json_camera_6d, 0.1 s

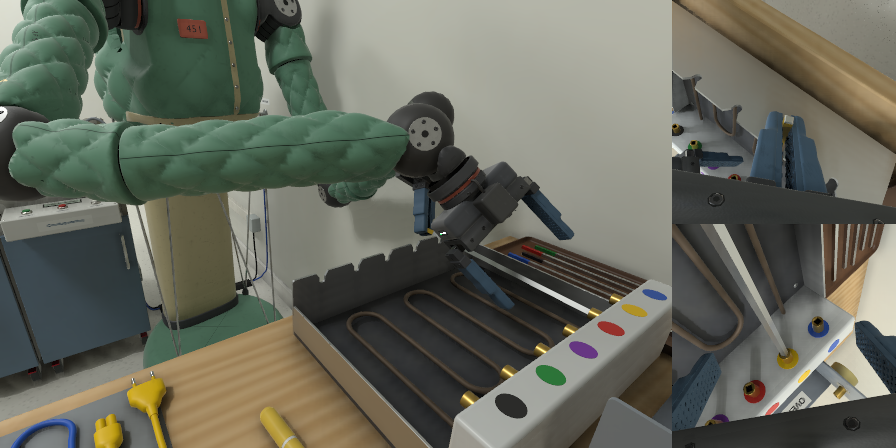R 242 50 466, 69 72 3, 71 -68 18, 110. L 144 5 622, -11 95 -28, 70 28 66, 5. Camera 326, 2 -92 -38
{"right": {"position": [0.242, 0.050, 0.466], "rotation": [-0.154, 0.106, 0.982, 0.708, -0.682, 0.184], "gripper": 0.110}, "left": {"position": [0.144, 0.005, 0.622], "rotation": [-0.709, 0.124, 0.694, 0.696, 0.279, 0.661], "gripper": 0.005}}

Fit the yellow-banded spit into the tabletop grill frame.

{"right": {"position": [0.241, 0.049, 0.466], "rotation": [-0.154, 0.106, 0.982, 0.708, -0.682, 0.185], "gripper": 0.110}, "left": {"position": [0.145, 0.007, 0.623], "rotation": [-0.705, 0.134, 0.696, 0.702, 0.275, 0.657], "gripper": 0.000}}
